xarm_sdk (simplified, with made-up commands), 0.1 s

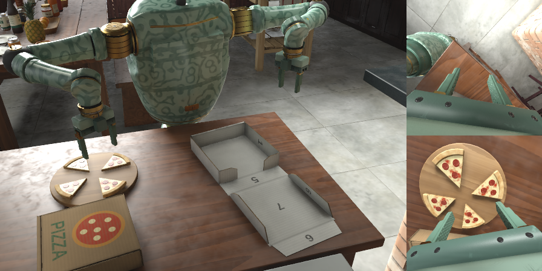R 375 -391 109, 0 0 -100, -35 94 0, 89. L 349 313 154, -1 1 -100, 94 34 -1, 60. Base. Camera 1359 -466 718, -78 33 -53, 41 91 -3
right.set_servo_cartesian([374.7, -390.6, 109.5, 179.9, 0.0, -159.3])
right.set_gripper_position(690)
left.set_servo_cartesian([348.7, 312.9, 153.5, -179.6, -0.7, 110.0])
left.set_gripper_position(462)
base.move(0.0, 0.0, 0.0)

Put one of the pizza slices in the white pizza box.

right.set_servo_cartesian([351.2, -413.5, 106.0, 179.9, 0.0, -165.8])
left.set_servo_cartesian([348.8, 312.8, 153.5, -179.6, -0.8, 110.0])
